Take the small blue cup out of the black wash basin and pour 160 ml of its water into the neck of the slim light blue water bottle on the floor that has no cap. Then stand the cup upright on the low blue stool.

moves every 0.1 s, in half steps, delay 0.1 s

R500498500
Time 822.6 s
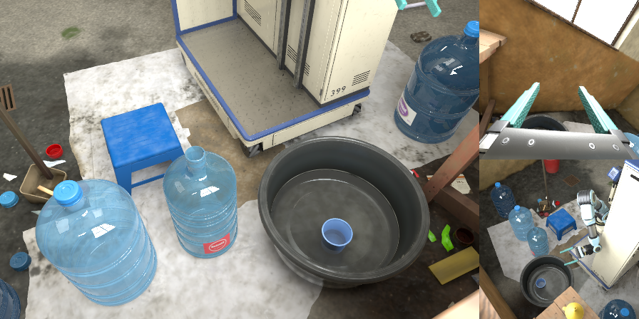C552 R595619445508512401404473489080e540537499

R499508498
R494522492502500499500
R489544487507500498500
R485568479509502496500
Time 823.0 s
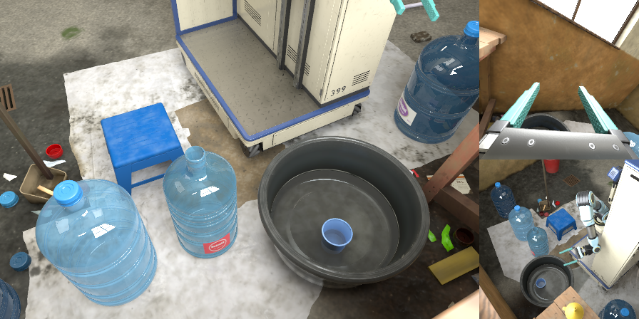C552 R594624444508514401404475488080e540539495

R482584474510502494500
R481594472512500495500
R479598471514500495500
R476598473514502493500
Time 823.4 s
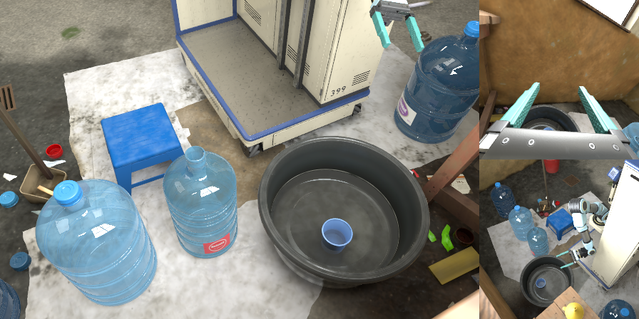C552 R590644438508523403403479487080e543552482

R476598473514502493500
R476600475514500495500
R476598475514500495500
R476598475516500494500
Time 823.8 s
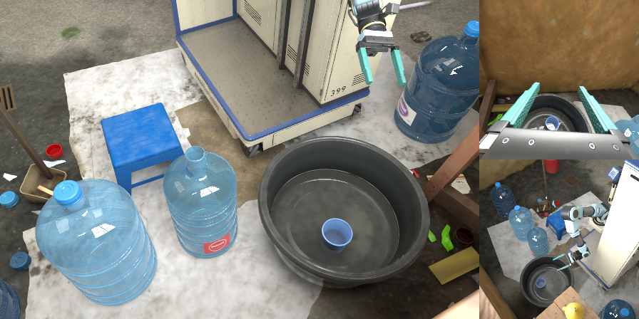C552 R585666432508532406402485486080e542567470

R476598475516502494500
R474598474514502493500e485564463
R475598477514500493500
R473598476514500493500
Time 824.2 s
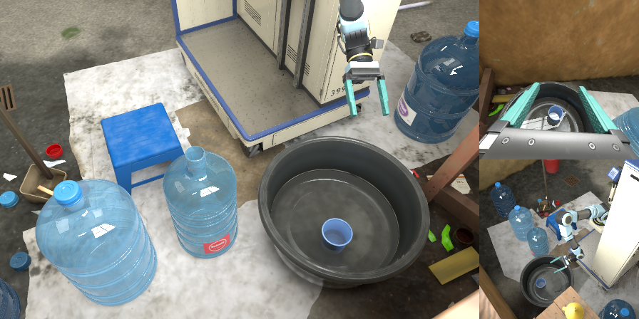C552 R580688426509542410401491486080e538582461

R473598476516502494500
R473596478516502494500
R475596479514500495500e477564477
R473598478514500495492e459576476
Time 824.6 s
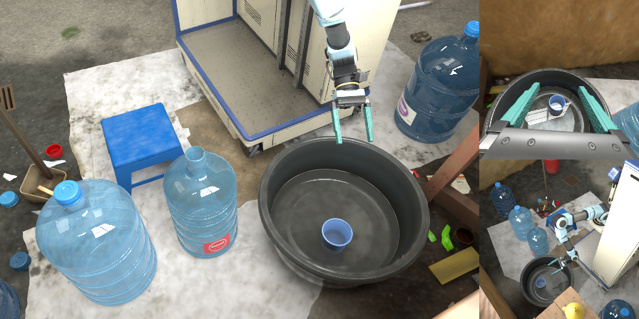C552 R574710421510552415401497487080e532597455

R473598476514500493500e440584477
R473596476514500493483
R475594479512500495500
R473596478512502495491
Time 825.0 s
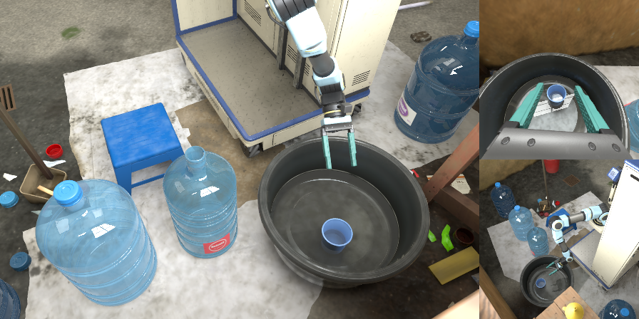C552 R568732416512559420401502487063e522614451

R475598477512502495500e445586497
R475596477512500495491e448586502
R477590477512500495500e469572506
R480582480509500496492e490558508
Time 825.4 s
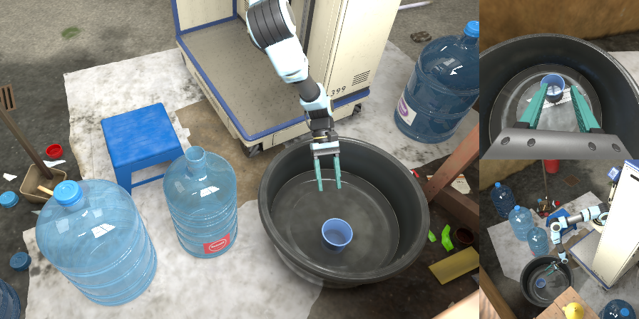C552 R563754411513566426401507489046e513632452

R484564483e487554509
R489542489502500499500e473544509
R493522494e473530507
Re484512504
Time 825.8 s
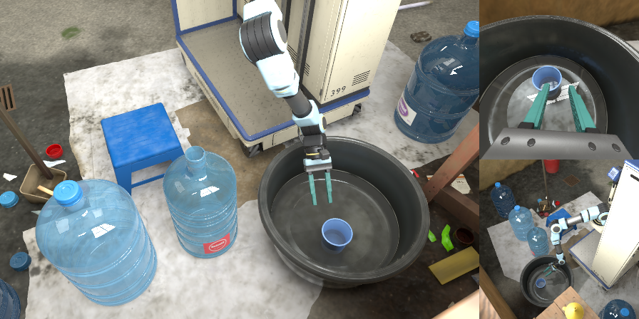C552 R560764409514568428401509489038e509642453

hold
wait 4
R500496500
hold
hold
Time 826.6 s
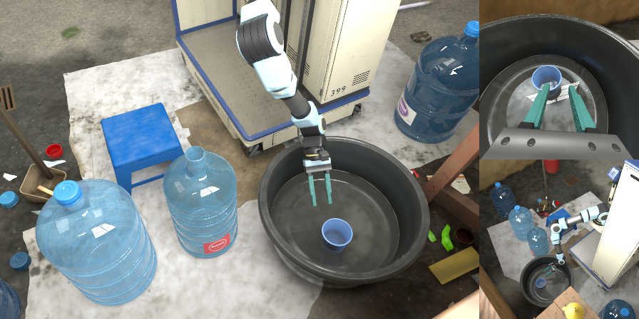C552 R560764409514567428401509489038e508642454

R500498500
Re513492497
Re528482495
Re536480495
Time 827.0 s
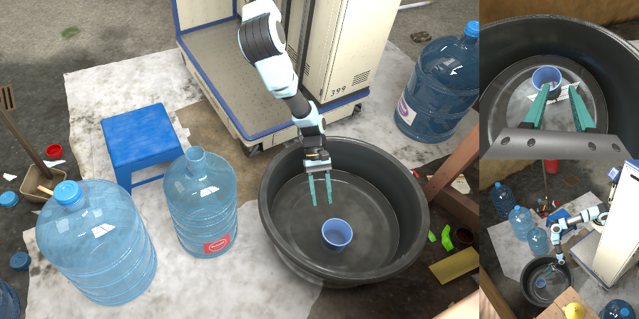C552 R560764409514568428401509489038e511640453

R503504495
R506516485e507518504
R508536471502500501500e487548511
R511558453e495570519
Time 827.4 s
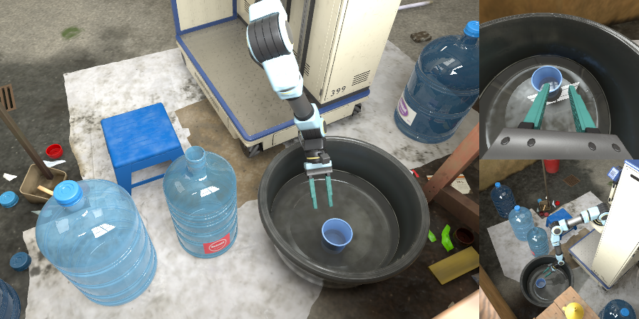C552 R562768405514568428401509489038e513644454

R514572442e518578526
R516568442e536576528
R514560450e538568529
R511548459e536556528
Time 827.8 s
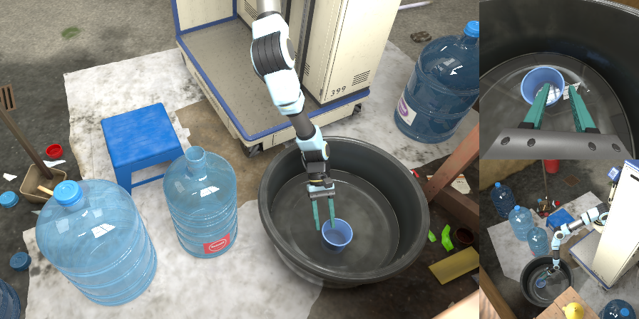C552 R565783393514568428401509489038e519660460

R506536469e537542524
R506522479e532526519
R506510487e522514512
R502502494e509506505
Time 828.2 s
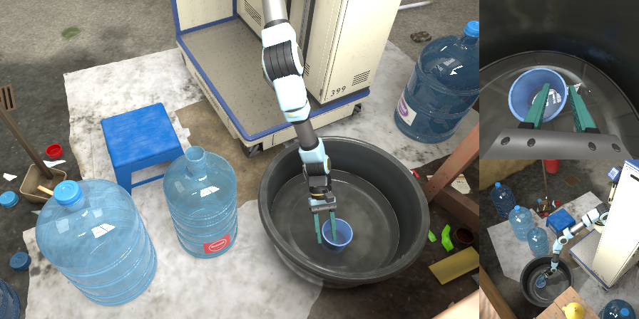C552 R566789388514568428401509489038e526667464

Re502500501
hold
R500498500500500500493
hold
R500498500500500500493
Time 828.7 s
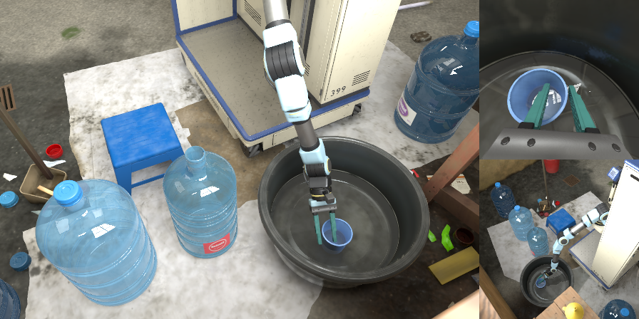C552 R566790387514568428401509489031e526667464

hold
R500498500500500500493
hold
R500498500500500500493
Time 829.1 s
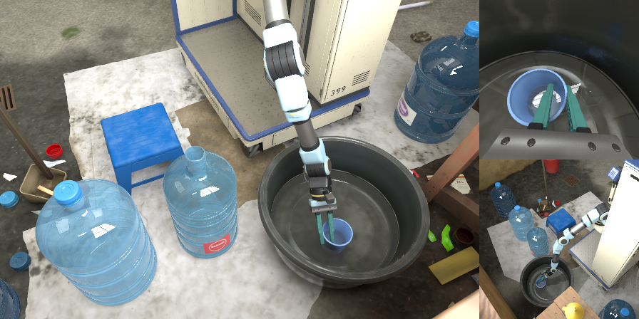C552 R566790387514568428401508489020e526667464

hold
R500498500500500500495
hold
hold
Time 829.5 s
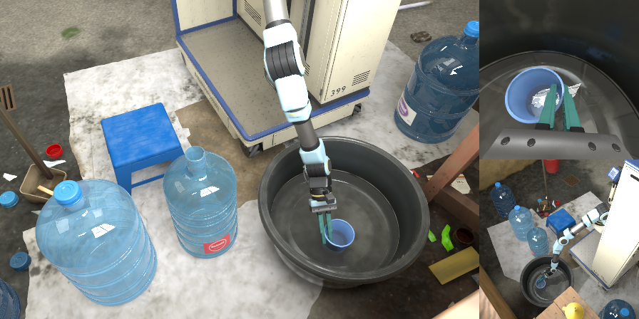C552 R566790387514568428401508489010e526667464

hold
R500498500500500500497
R500498500500500500497
R500498500500500500497
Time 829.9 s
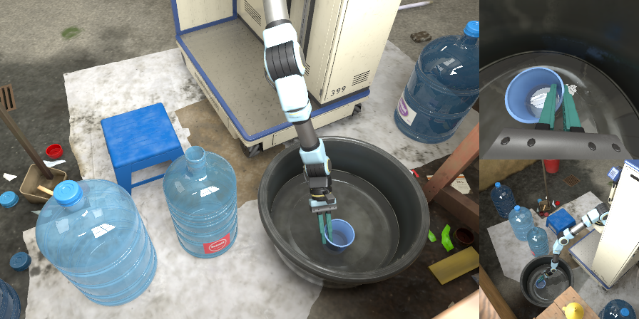C552 R566790387514568428401508489010e526667464

R500498500498500499497
R500498500498500499497
R498498499500500500497
R498492499
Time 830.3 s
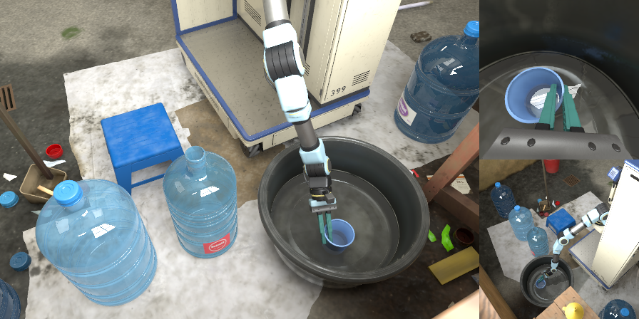C552 R566790387514568428401509489010e526667464

R498478501500500500497e481484487
R498458499500500500497e466464478
R494432498498500499497e463438467
R488410499498502499497e463414461
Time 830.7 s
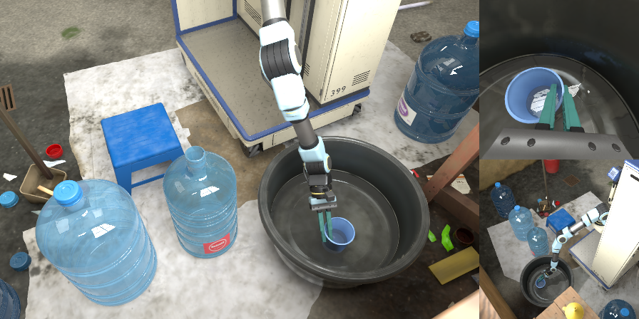C552 R565783387514568428401508489010e520659460

R477398500498504499497e459402462
R469394500498504499497e457400468
R461394500498504499497e455400475
R454398500499506498497e453402483
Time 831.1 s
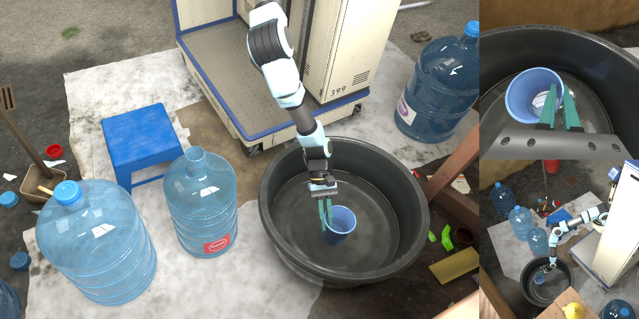C552 R560761388512567427401508491010e511637452

R448400502499508498497
R443404505498508499497
R438406506500508500497
R433410509500508500497e452412508
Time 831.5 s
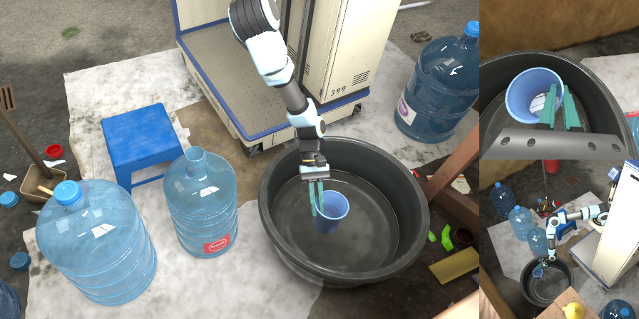C552 R548740389509566426400509496010e500617452

R430412512498508499497e451416514
R429416516499510498497e449418519
R428418520501512498497
R427420526500512500497
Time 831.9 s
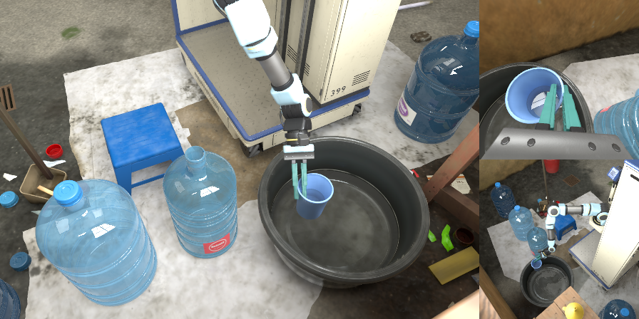C552 R533722392504566425400509503010e489598456

R427422532500510500497
R428424536500510500497
R428428543500512500497e464424542
R427432549500512500497e467426545
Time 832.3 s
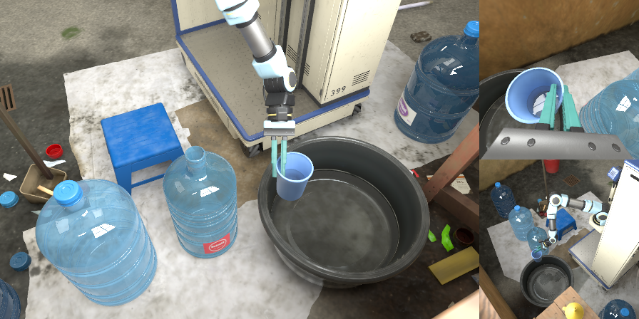C552 R517705399498566425401509511010e479581464

R425436554499512502497e464432548
R423442556499512502497e454444554
R422450560499510502497e436460561
R418458559499510504497
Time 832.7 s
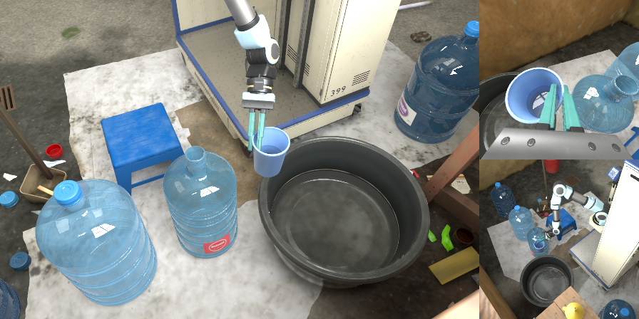C552 R500692411490566426402508520010e468568476

R412464557499510504497
R408470556499510504497
R405478553500510506497
R402482548500508506497
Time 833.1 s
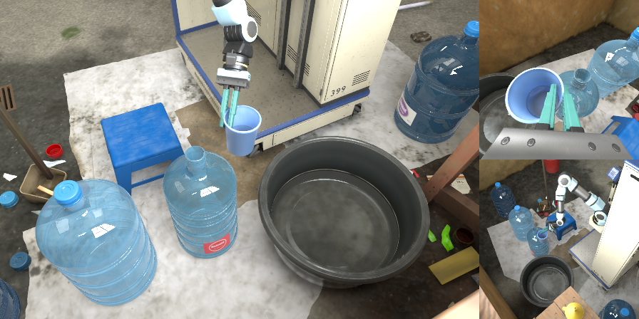C552 R481685424483566427404504527010e458561489

R397486543500506508497
R394490538501508511497e471484546
R395492529501508513497e479486538
R392490516502506517497
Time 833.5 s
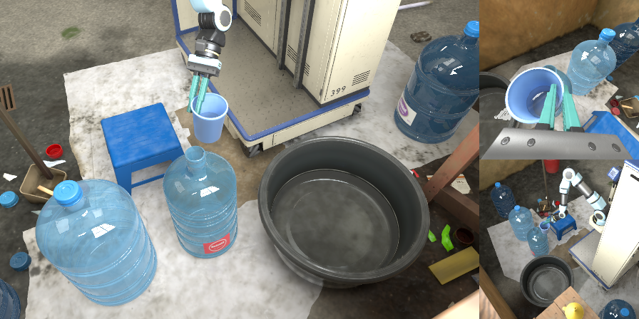C552 R459683432474565428405497532010e451557500

R391490497502506523497
R401488475503506528497
R429486450504506532497
R457484428503504534497
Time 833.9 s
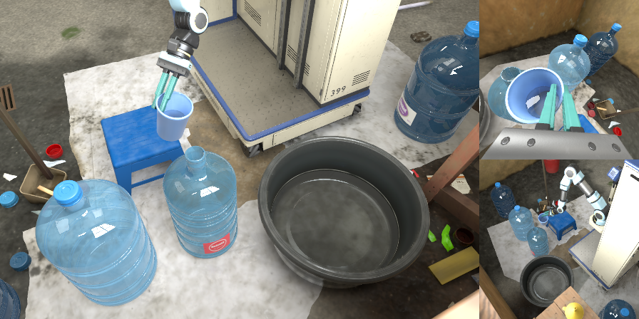C552 R436681430459560431409479536010e452558498

R487482420504502532497
R503482426503502528497
R511486445501502519497e546512452
R509492467501500511497e531506471
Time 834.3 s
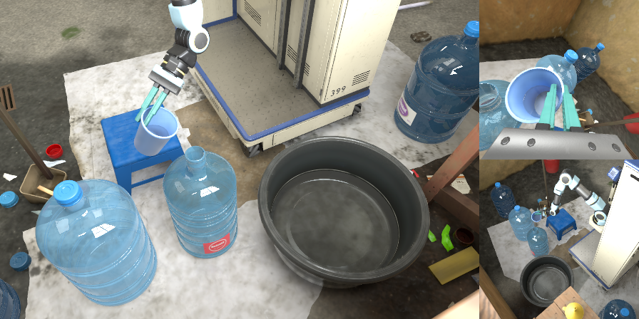C552 R432679414446551433417458536010e462561485

R506494485501500504497
R503496497500500500497
R499496502498500499497
R499496502498500499497
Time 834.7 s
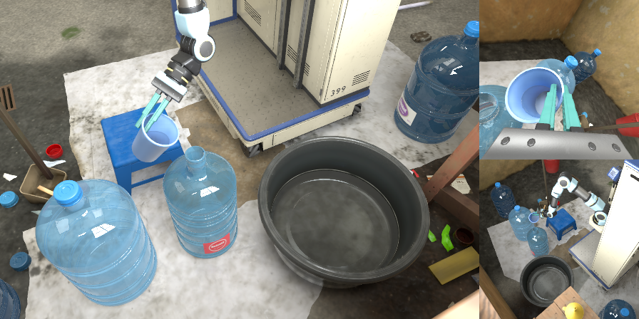C552 R433678411444550434418456536010e464561484

R502498501500500500497
R502498501500500500497
R500496500500500500497
R502496501501500504497
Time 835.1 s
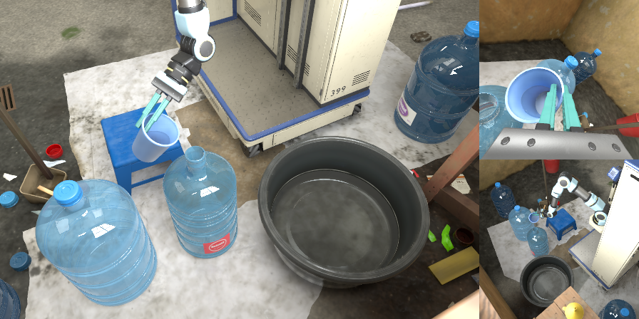C552 R433678411444550434418456536010e464561484

R508492500503502513497
R518494501504502518500
R528498497503500519500
R532502496502500523500
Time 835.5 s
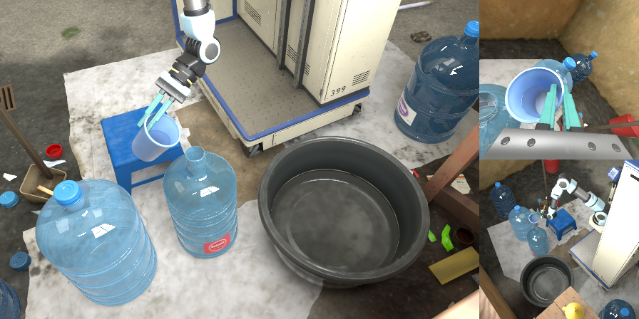C552 R436677411439545435423447535010e470563479

R534504497503500528500
R530506498503500528497
R526506497503500526497
R519502497504502522497
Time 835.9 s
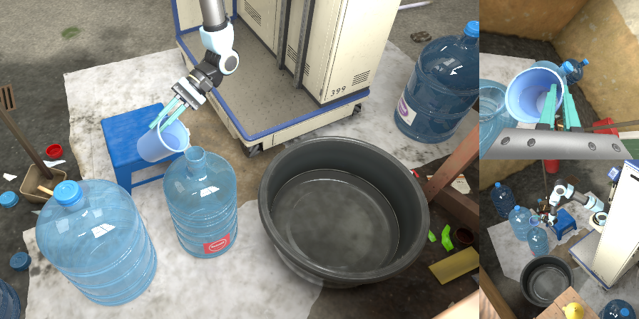C552 R442679410431534436435432534010e478570470

R515496500503502519497
R510492501502500517497
R509490498500500515497
R506492500501500511497
